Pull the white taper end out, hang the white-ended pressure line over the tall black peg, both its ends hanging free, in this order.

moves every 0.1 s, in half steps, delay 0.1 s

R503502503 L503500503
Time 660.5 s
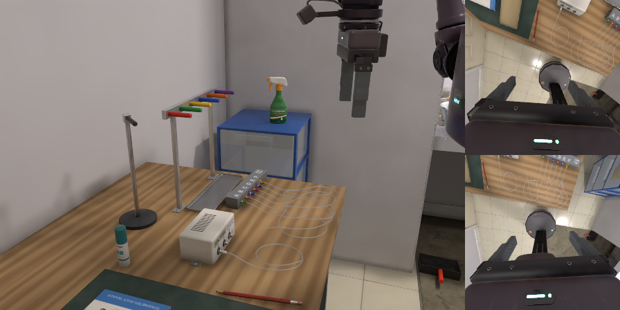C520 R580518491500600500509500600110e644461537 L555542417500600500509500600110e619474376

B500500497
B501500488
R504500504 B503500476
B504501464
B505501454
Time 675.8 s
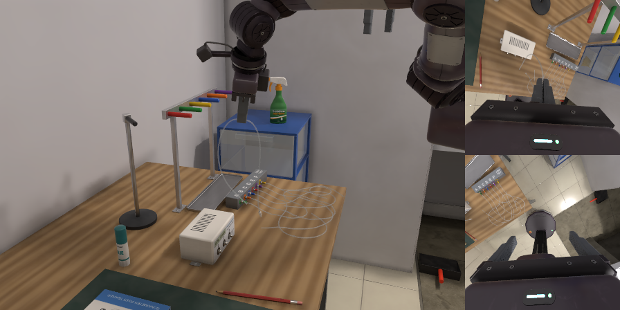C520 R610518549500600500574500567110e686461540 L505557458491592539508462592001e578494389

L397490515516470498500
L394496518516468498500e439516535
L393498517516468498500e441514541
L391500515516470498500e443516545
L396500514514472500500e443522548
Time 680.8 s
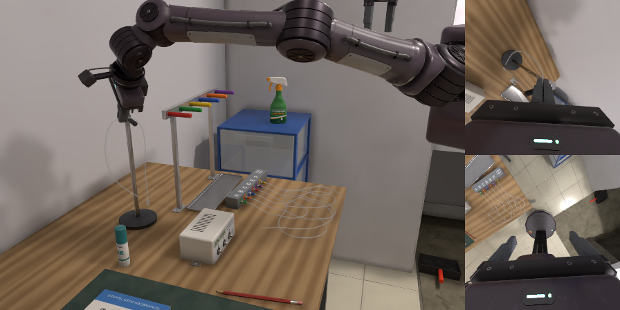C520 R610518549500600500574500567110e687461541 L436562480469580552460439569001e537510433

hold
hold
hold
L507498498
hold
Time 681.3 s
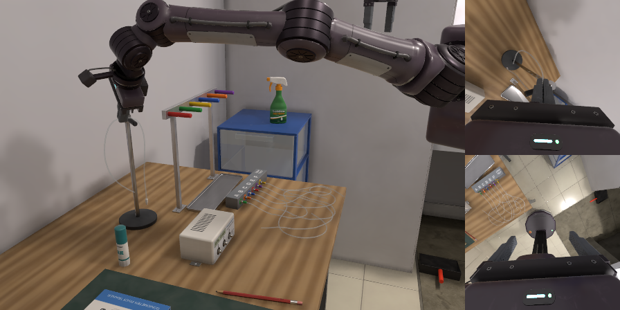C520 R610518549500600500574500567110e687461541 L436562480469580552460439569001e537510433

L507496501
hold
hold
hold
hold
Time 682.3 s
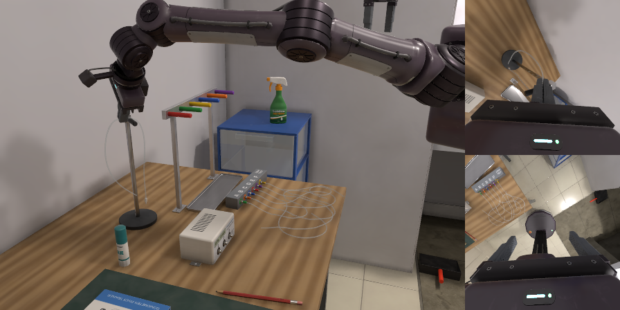C520 R610518549500600500574500567110e687461541 L436562480469580552460439569001e537510432

hold
hold
hold
hold
hold
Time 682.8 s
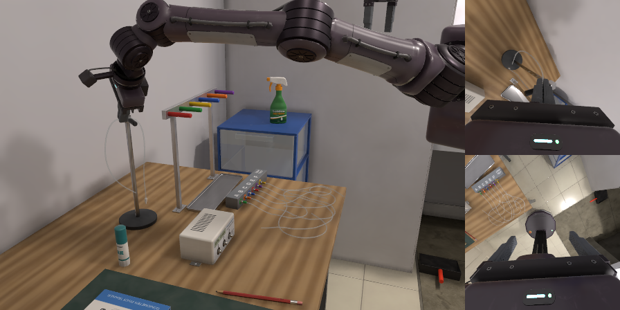C520 R610518549500600500574500567110e687461541 L436562480469580552460439569001e537510432

hold
hold
hold
L506498500500500500540
L506498500500500500540
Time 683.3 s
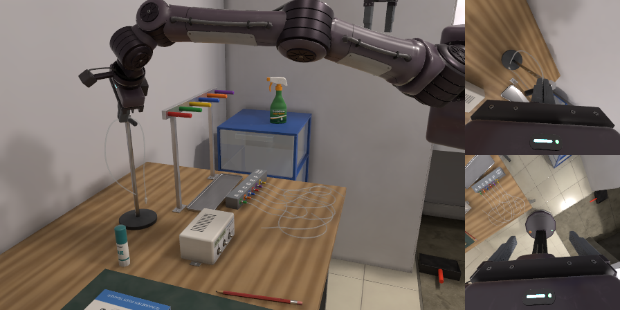C520 R610518549500600500574500567110e687461541 L436562480469580552460439569001e537510432

L506496500500500500540
L506496500500500500540
L506498500500500500540
L504498498500500500527
hold
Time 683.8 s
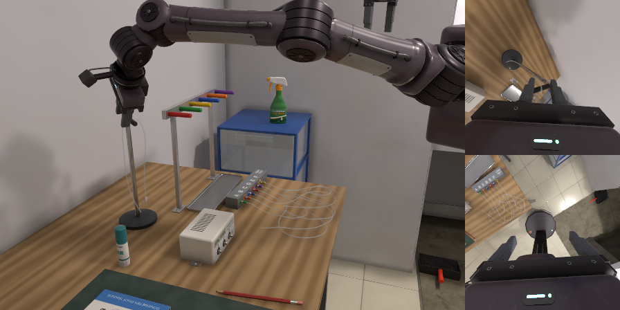C520 R610518549500600500574500567110e687461541 L436562480470580552460440569039e537510433

hold
L506496497
L508490491
L511482480
L516472463
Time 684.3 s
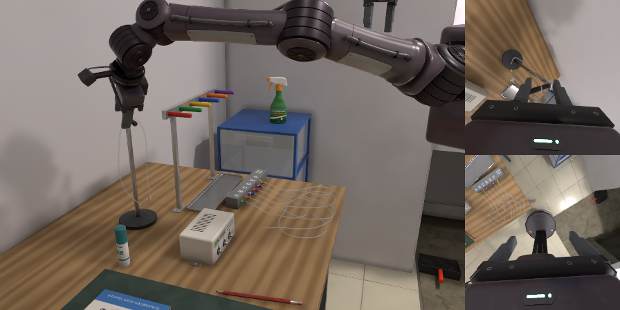C520 R610518549500600500574500567110e687461541 L436561478470580552460440569044e537510432

L524462449500500500536
L533454437
L541452428
L546452425
L544454428
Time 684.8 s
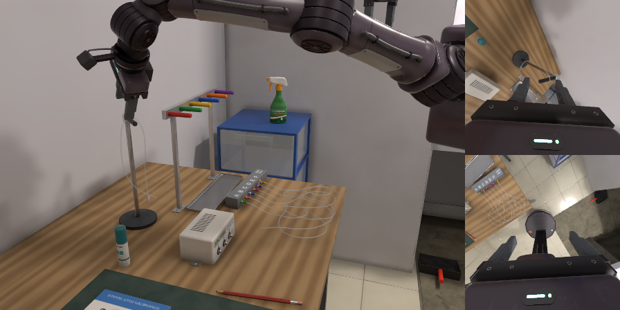C520 R610518549500600500574500567110e687461541 L443550462469579553460439569060e542505421

L540460438
L533468451
L523478467
L515486481
L510492493
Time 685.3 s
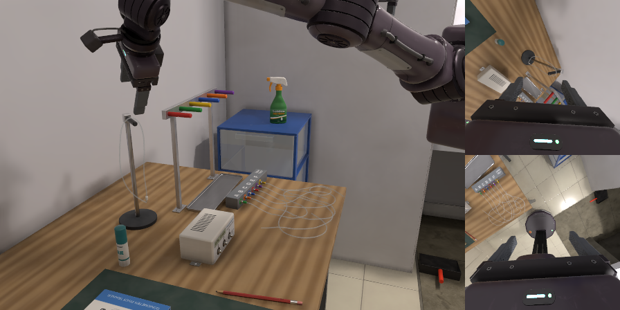C520 R610518549500600500574500567110e686461541 L451541449470579553460439569080e548502412

hold
hold
L504498498
hold
hold
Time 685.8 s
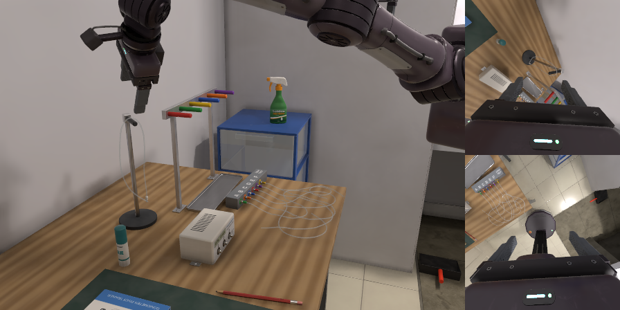C520 R610518549500600500574500567110e686461541 L451541448470580552460440569080e548502412

L506498500
hold
hold
hold
hold
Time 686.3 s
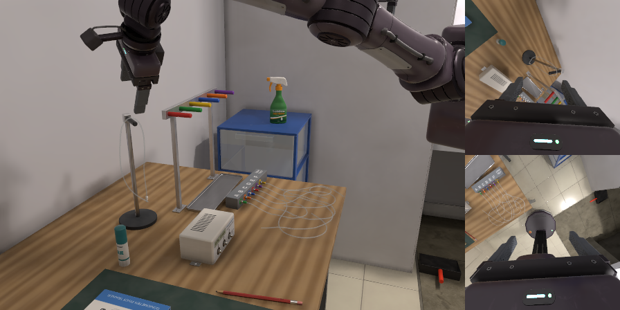C520 R610518549500600500574500567110e686461541 L451541448470580552460440569080e548502412

hold
hold
hold
hold
hold
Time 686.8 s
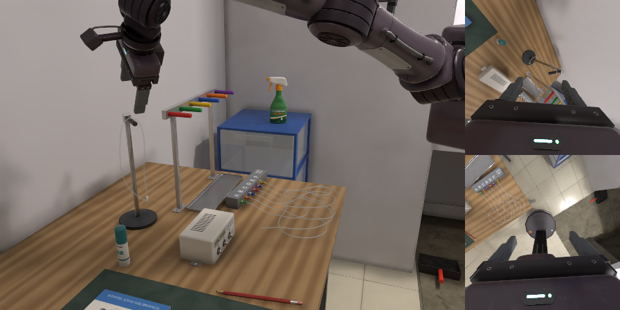C520 R610518549500600500574500567110e686461541 L451541448470580552460440569080e548502412

hold
hold
hold
hold
hold
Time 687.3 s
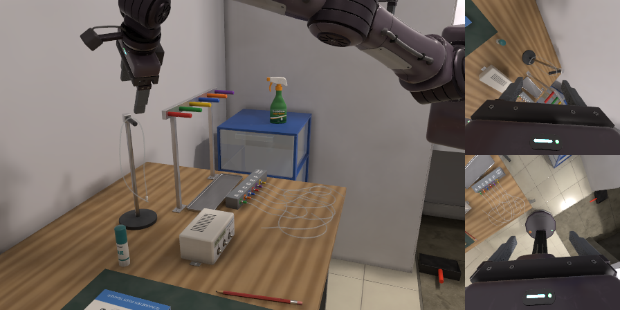C520 R610518549500600500574500567110e686461541 L451541448470580552460440569080e548502412

done
